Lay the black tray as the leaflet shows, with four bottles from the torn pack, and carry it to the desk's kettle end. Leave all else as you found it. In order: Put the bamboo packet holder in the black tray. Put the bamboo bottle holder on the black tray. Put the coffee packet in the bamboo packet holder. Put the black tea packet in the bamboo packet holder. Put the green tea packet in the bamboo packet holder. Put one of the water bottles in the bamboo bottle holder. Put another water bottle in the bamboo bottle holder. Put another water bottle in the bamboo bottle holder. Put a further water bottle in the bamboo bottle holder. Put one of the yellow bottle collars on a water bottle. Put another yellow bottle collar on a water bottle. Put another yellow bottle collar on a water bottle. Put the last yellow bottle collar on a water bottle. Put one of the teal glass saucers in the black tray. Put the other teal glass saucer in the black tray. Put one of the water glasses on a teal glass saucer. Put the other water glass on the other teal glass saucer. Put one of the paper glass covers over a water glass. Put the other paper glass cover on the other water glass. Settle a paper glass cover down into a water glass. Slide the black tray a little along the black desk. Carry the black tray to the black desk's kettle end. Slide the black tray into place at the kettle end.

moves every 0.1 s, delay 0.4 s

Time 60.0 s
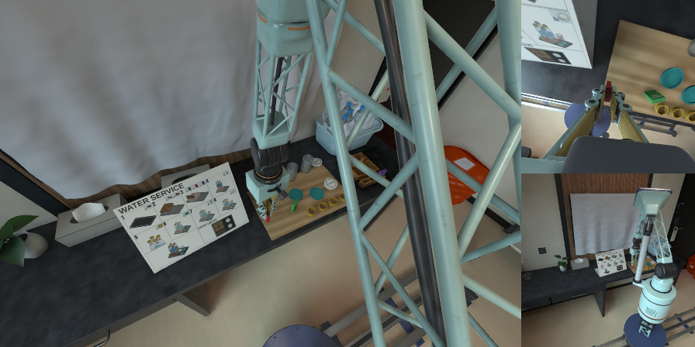C550 R506675357500600501585500553012e519477322

R552504522500485499500
R551505521501484499500
R552505522501484498500
R552504521501485498500
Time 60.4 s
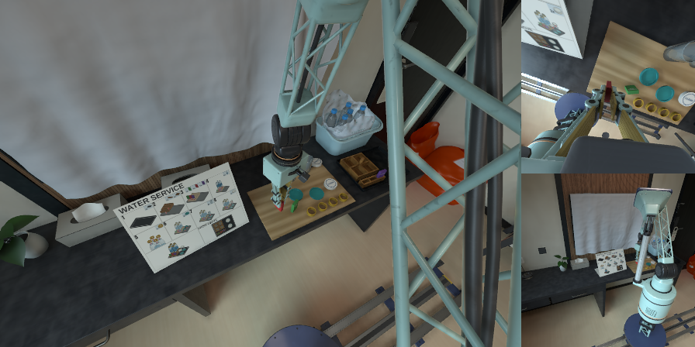C550 R523667364499600500574501568012e535473322

R552505521501485498500
R552505522501485498500
R551505521501485498500
R552505521501485498500
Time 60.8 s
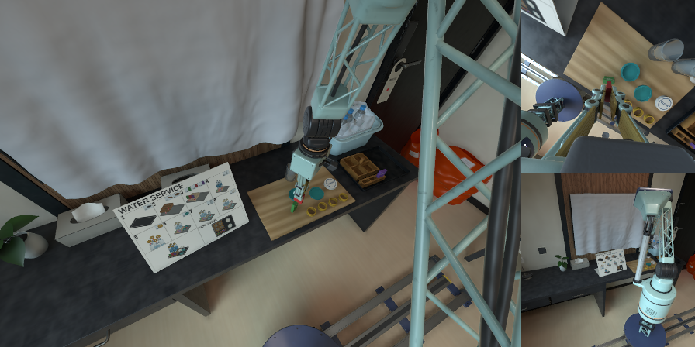C550 R545668373498600500556501583012e550476327

R552505521501485498500
R551505522501485498500
R551505522501485498500
R552505521501485498500
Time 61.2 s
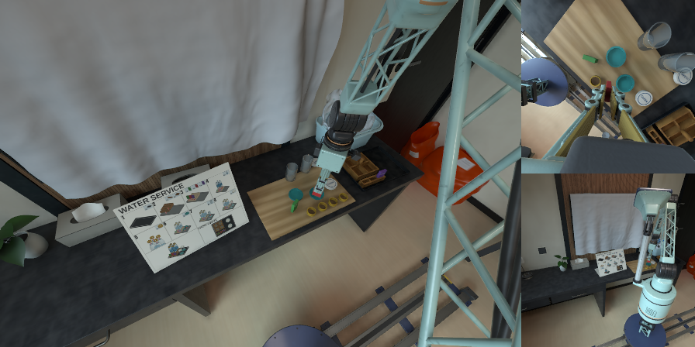C550 R566670382498600500537501593012e565480331

R552505521501485498500
R552505522501484498500
R552506522501484498500
R552505521501485498500
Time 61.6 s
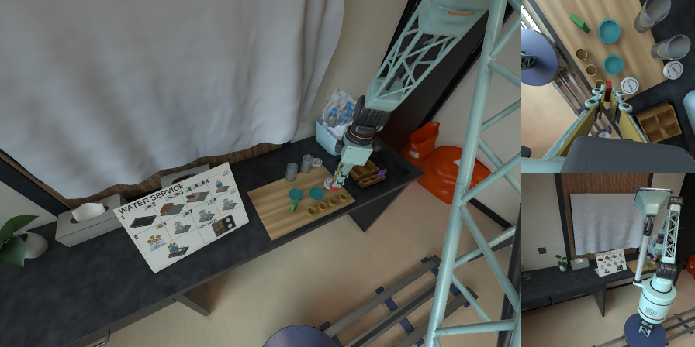C550 R587672391498600499515501599012e578486335

R551505521501485498500
R551505522501485498500
R551505522501485498500
R548505520502486498500
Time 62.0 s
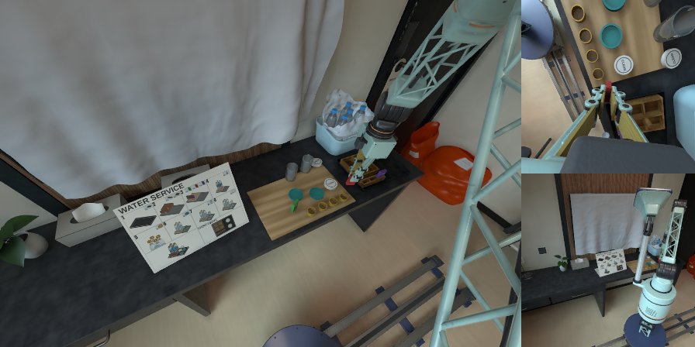C550 R608674401498600499493501600012e591493338

R541506517502488499500
R527509511501492498500
R514511506501496498500
R504509503
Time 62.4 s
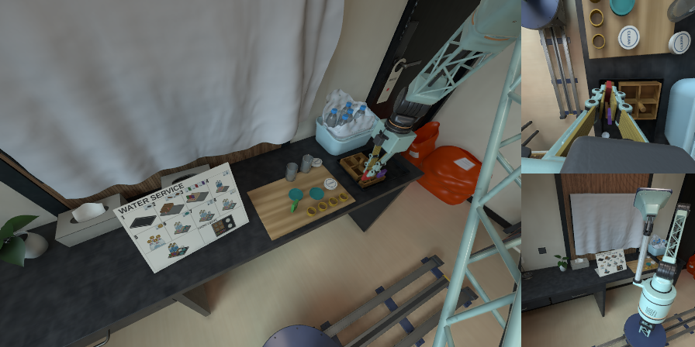C550 R629675410499600499471501596012e603502341

hold
hold
hold
hold
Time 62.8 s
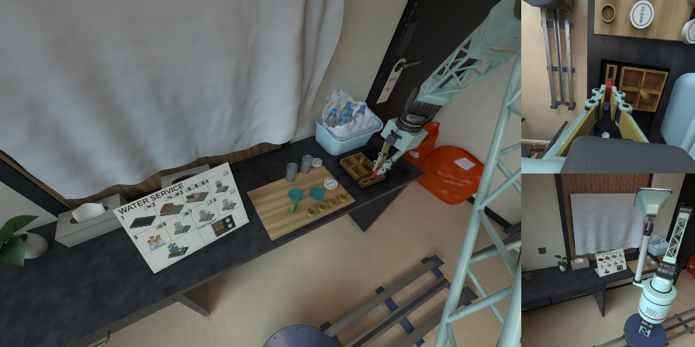C550 R639678414499600499462501592012e608507342

R500501500
hold
hold
R500503501
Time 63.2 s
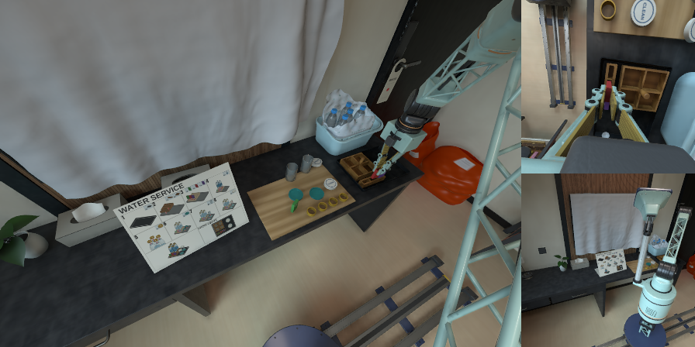C550 R639679414500600500462500592012e607506342

R500508502
R500516502
R500521501
R500518500
R500511500501500500511
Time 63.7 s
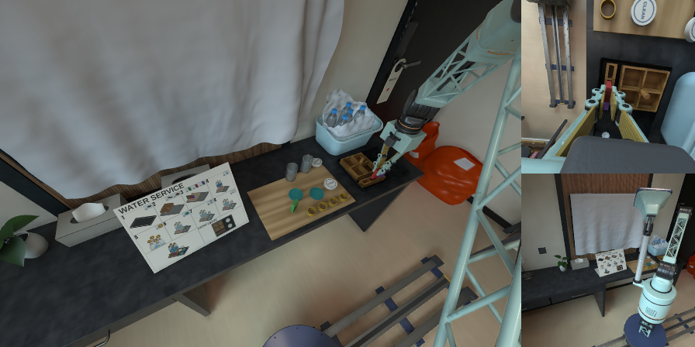C550 R639681414500600500462500592012e608508343

R500504500
hold
hold
hold
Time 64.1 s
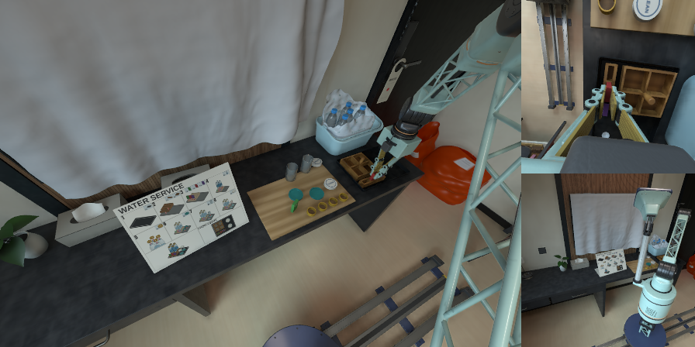C550 R639688414500600500462500592012e609512346

hold
R500494500
R498487499
R490477496499498500500
R479473491499496500506
R465479486500495500500
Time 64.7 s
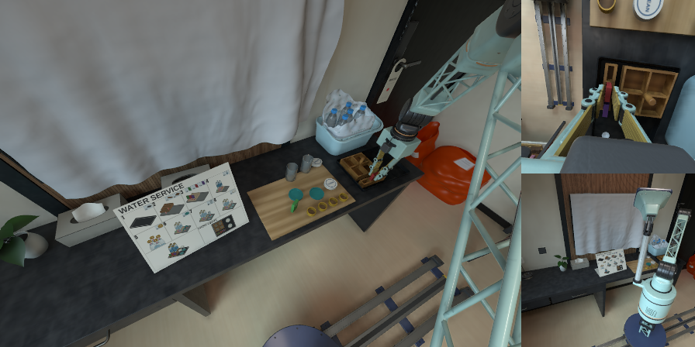C550 R639688414500600500462500592023e609512346

R454491481500494500500
R448499480499492500500
R447498479499492501500
R448497479498492501500
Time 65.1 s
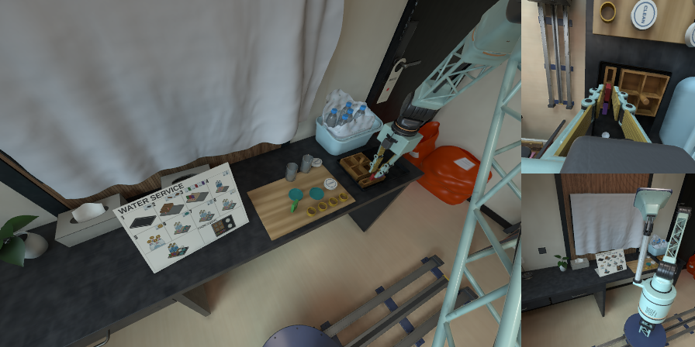C550 R633678412500600500458500591029e602502341

R449498479498493501500
R449498479499493501500
R449498479499492502500
R448498479499492502500
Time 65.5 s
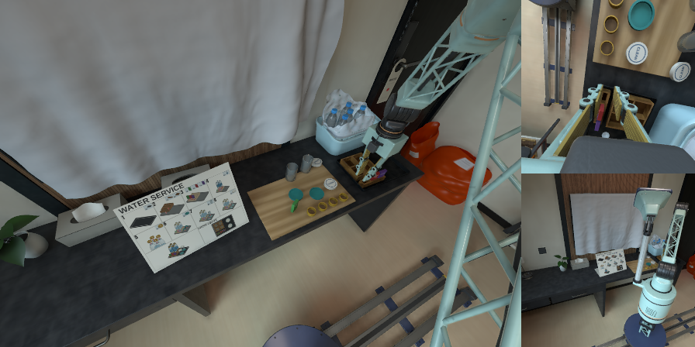C550 R612677403501600501449500586029e589494339

R448499480498493502500
R448498479498493501500
R449498479499492501500
R449498479499492502500
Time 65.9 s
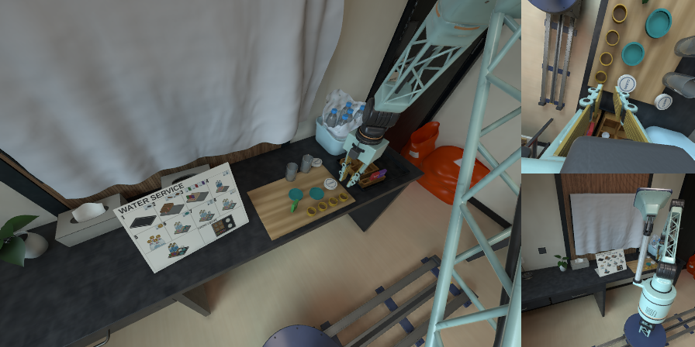C550 R591676394501600501440500580029e576488337

R449497479499492502500
R448499480499493502500
R449499480499493501500
R453498481499493501500
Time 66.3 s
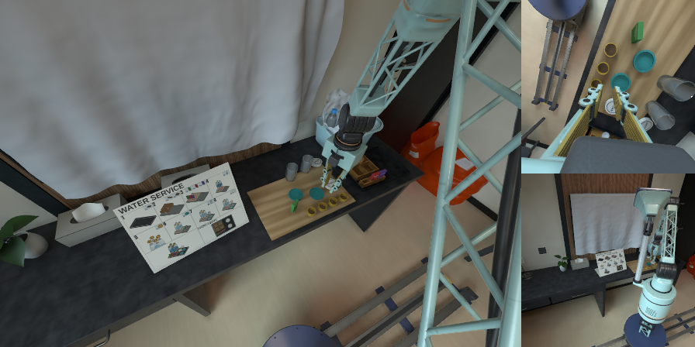C550 R569675385502600501431501573029e561483334

R458499483499494502500
R473505488498496502500
R487509495499498502500
R496509500
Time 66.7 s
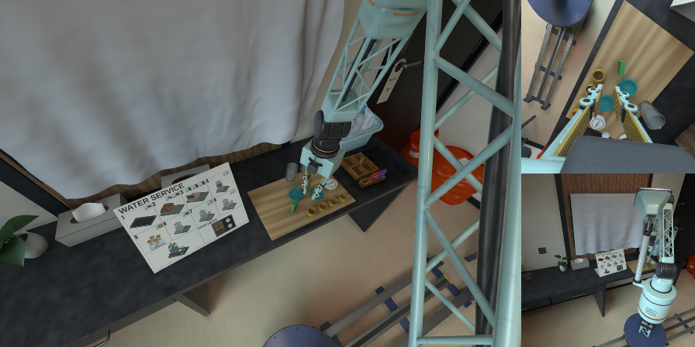C550 R547675376502600501424501565029e546480331

hold
R500501500499500501500
R500500500
hold
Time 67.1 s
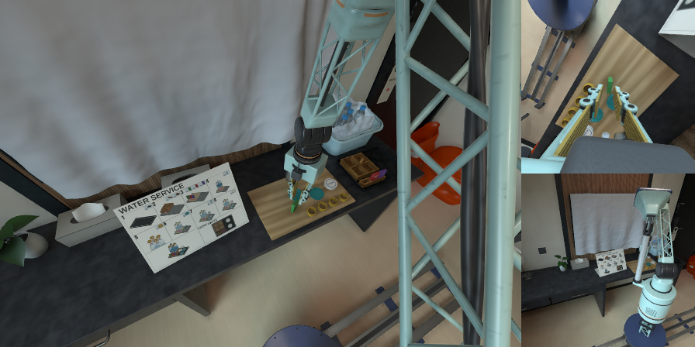C550 R537677372501600500421501561029e541481332

hold
R500505500
R500511501
R500519501
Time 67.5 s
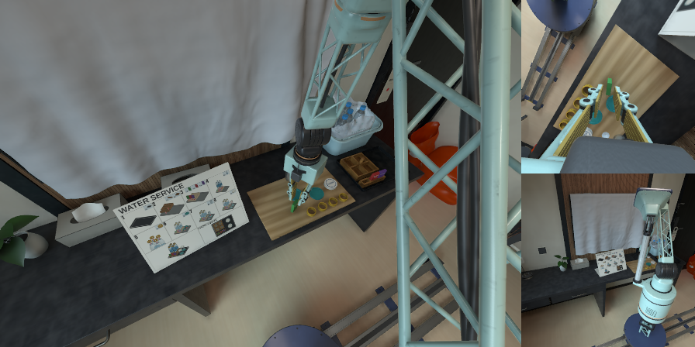C550 R537677372500600500421500561029e541482332

R499523501
R499521501
R500514500
R500506500
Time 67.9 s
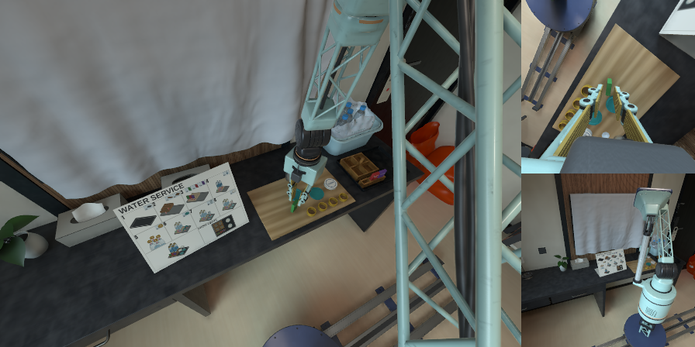C550 R537680372500600500421500561029e541485336

hold
hold
R500500500501500500483
hold
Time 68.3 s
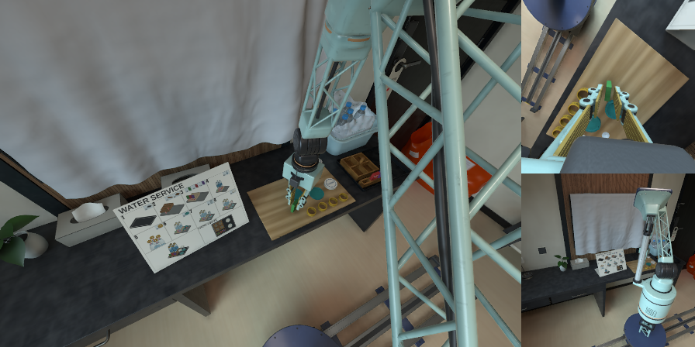C550 R537688372500600499421501561029e540490340

hold
hold
hold
hold
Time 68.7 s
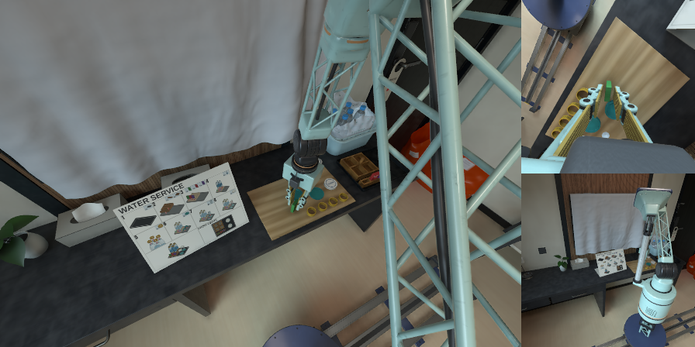C550 R537688373500600500421500561023e540490340

R501494500
R503488501
R515484505500502500500
R528484511500504500500
R541489516499507500500
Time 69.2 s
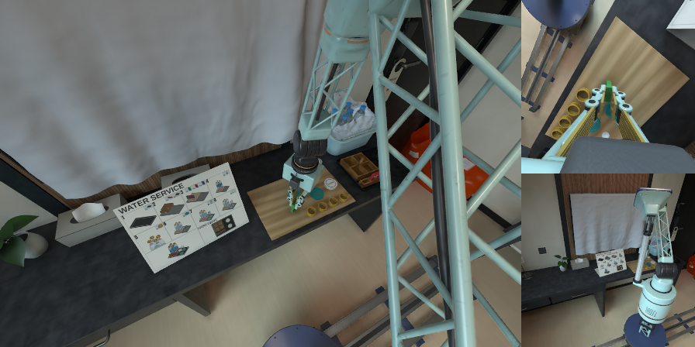C550 R537687373500600500421500561012e540489340

R547494519499508500500
R551498520500508500500
R552497520500508499500
R551497520501509499500
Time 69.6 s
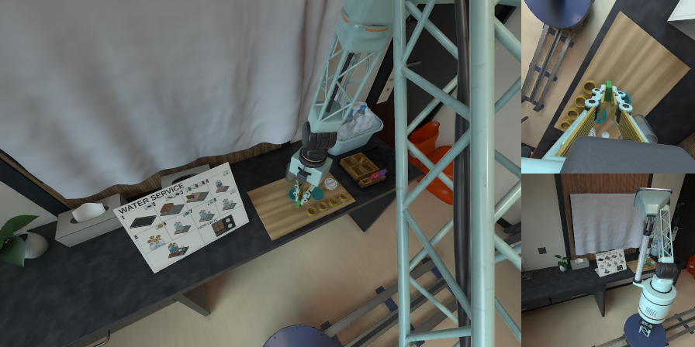C550 R548681377500600500424500565012e549485337

R551498520500509499500
R551498520501508498500
R551498521501508498500
R551497520501508498500
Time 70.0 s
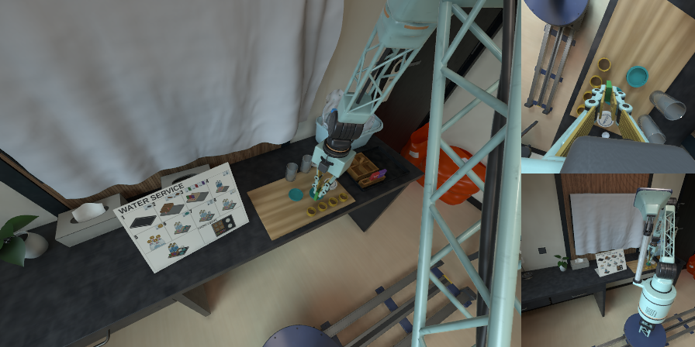C550 R569680385499600499433500574012e565487338

R552497520501508498500
R551498520501508498500
R551498520501509498500
R551497520501509498500
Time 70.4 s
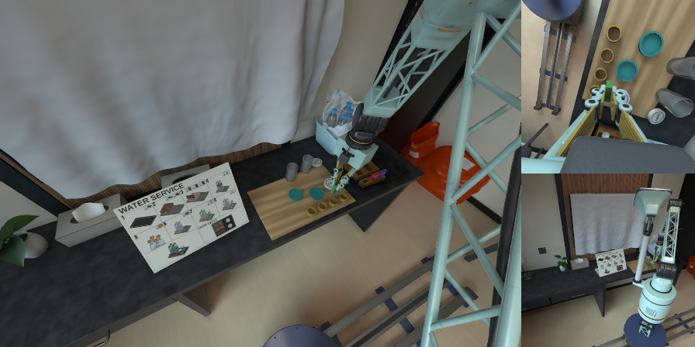C550 R590678394498600499442500581012e579491339

R550497520501508498500
R547498519501507499500
R541500516501506499500
R527505510501504498500
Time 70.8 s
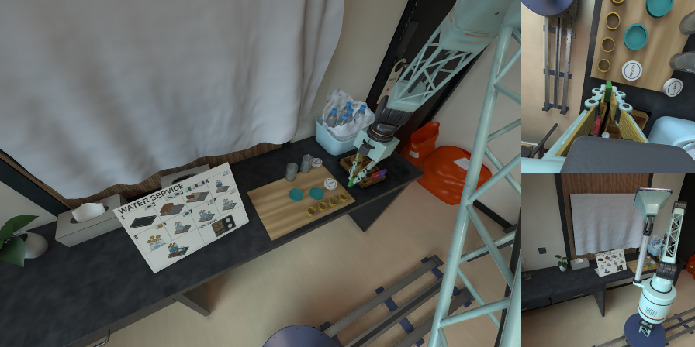C550 R612677402499600499453500588012e592495340

R512509505501502498500
R502507502501501498500
R500504500
R499501500
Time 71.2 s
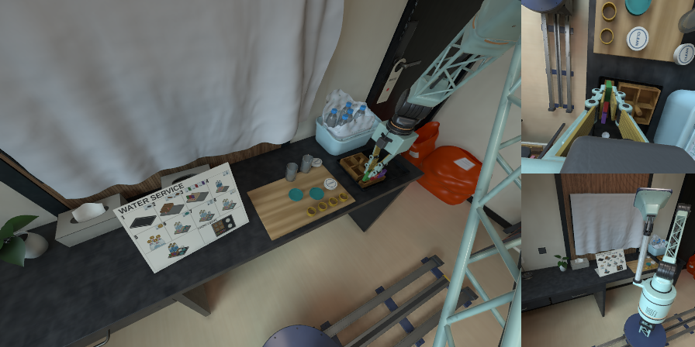C550 R628677409498600499460500592012e602501341

hold
hold
hold
R500503502
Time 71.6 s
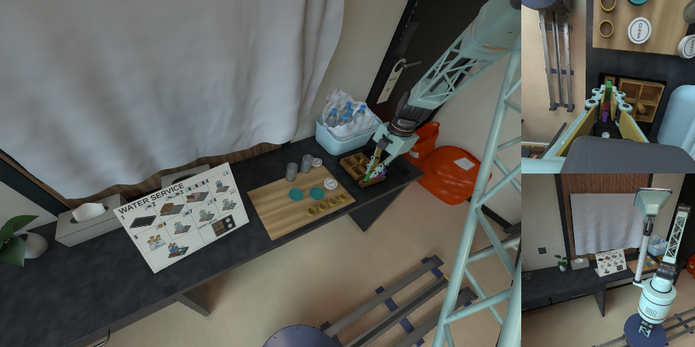C550 R629679409499600500461500592012e602502342

R500508503
R499516502
R499520500
R500517500
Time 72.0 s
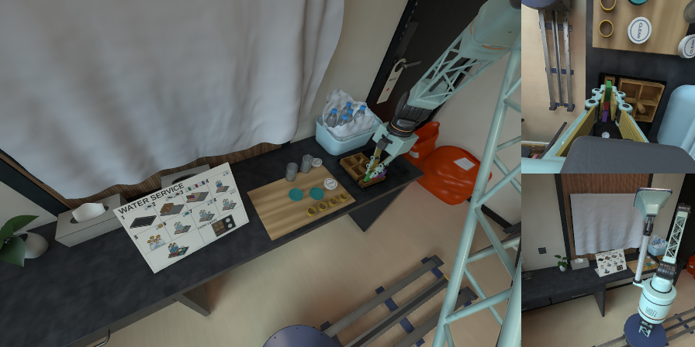C550 R629680410500600500461500592012e602503342

R500511500500500500510
R500505500
hold
hold
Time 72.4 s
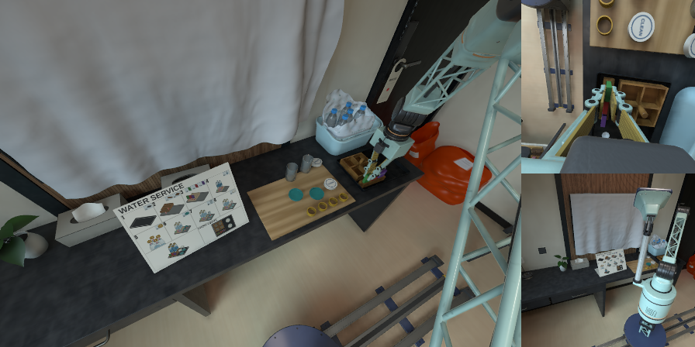C550 R629687410500600500461500592012e603507345

hold
hold
hold
hold
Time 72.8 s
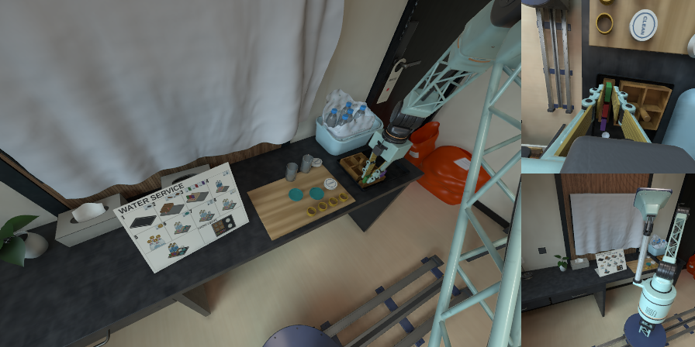C550 R629688410500600500461500592022e603508346

R500494500
R500486500
R500471501500501500500
R500461502500502500500
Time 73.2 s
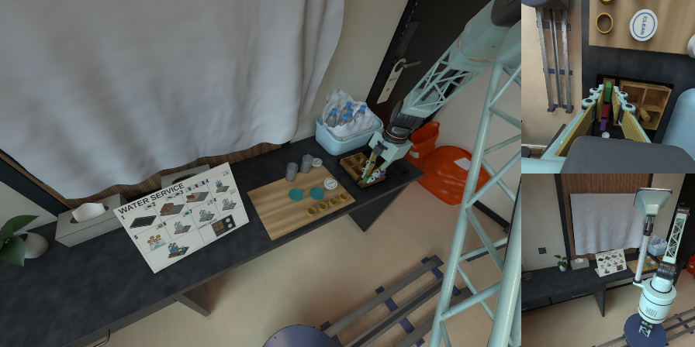C550 R629688410500600500461500592022e603508346

R498451505500505500500
R497450509500509501521
R495457515501513502500
R495468520501517502500
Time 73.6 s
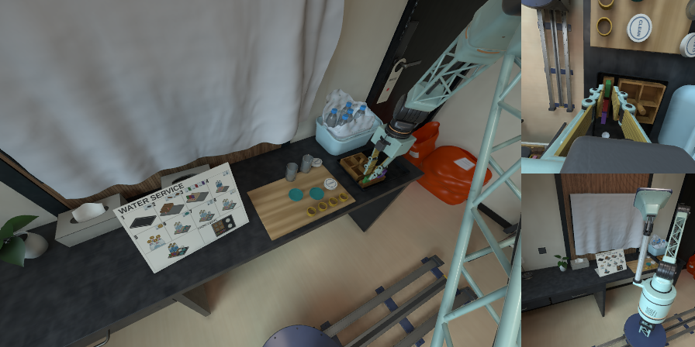C550 R629677411500600500463500593022e601501341

R494481522501519503500
R493489522501519503500
R494493521502519502500
R493494521502519502500
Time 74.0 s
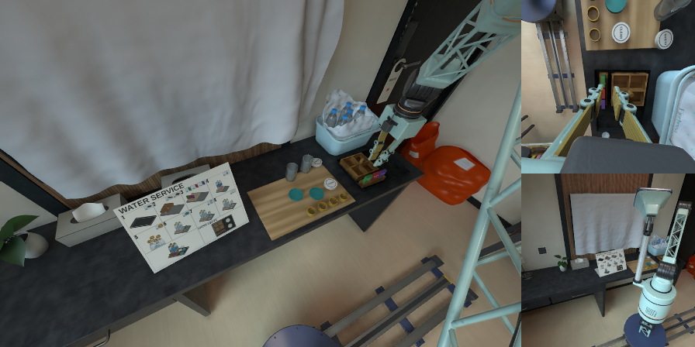C550 R627659416499600502480497598039e598493335

R494493521502519502500
R494493521502519502500
R493493521503518502500
R493493521503518502500
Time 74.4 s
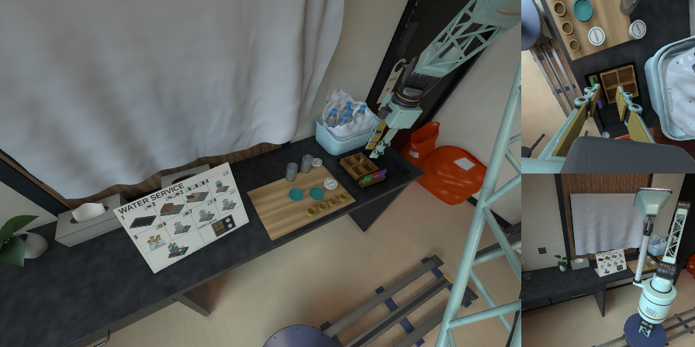C550 R625655425496600505508496600043e596494337

R493493521503519502500
R493493521502519502500
R494493521503518502500
R494492521503518502500
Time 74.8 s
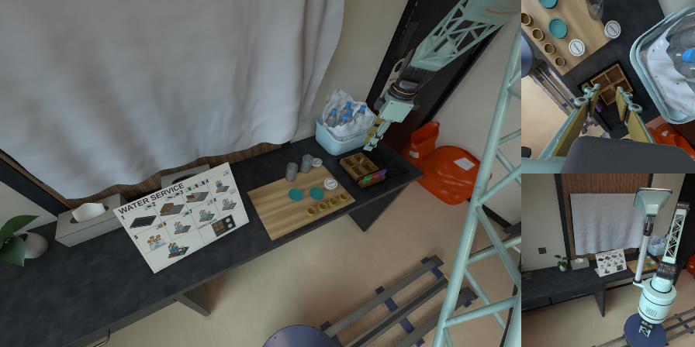C550 R622652434495600508535494594043e595496339

R494492521503519502500
R494492521503519502500
R493494521502518502500
R493493521502518502500
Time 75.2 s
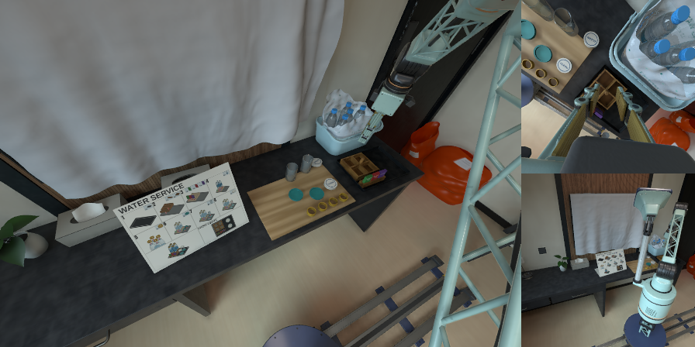C550 R619649443495599512559493580043e593497341

R494493521502519502500
R494493520503519502500
R494492521503518502500
R493493521503518502500
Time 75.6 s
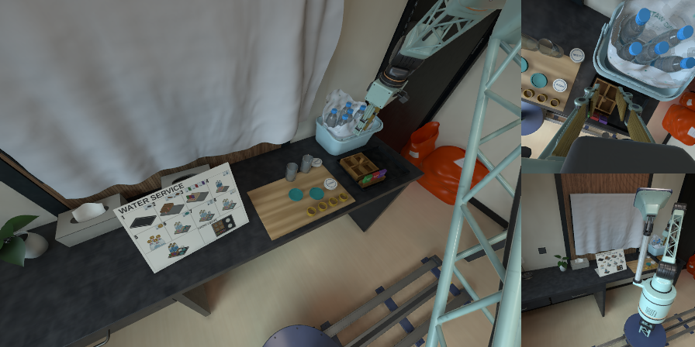C550 R616646452496599515579494561043e590499343

R494492521503519502500
R494492521503519501500
R494493521502519501500
R493494521502518502500
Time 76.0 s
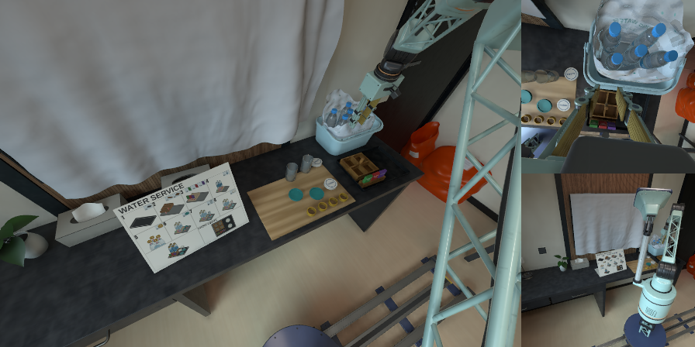C550 R613643460498598519593495536043e588501346

R493493521503518502500
R494492520503518502500
R494492519503517501500
R495496517502515501500
